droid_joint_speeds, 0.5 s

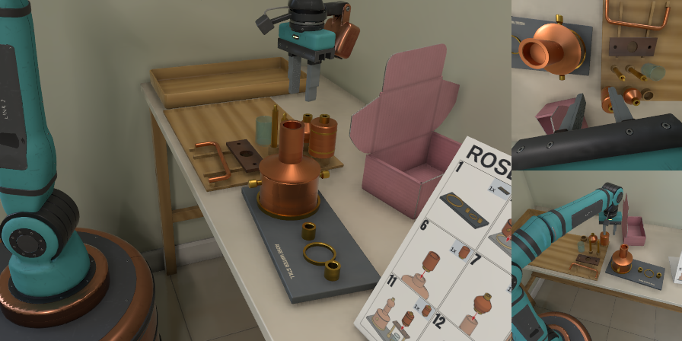R joints 15 -1 99 0 82 -36, 623 -152 201, 0 -1 -100, -36 93 0, 40. Camera 324 -1004 531, 21 84 -49, 97 -23 2

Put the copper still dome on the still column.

[-0.32, 0.13, 0.05, 0.00, -0.18, 0.65, 0.63]
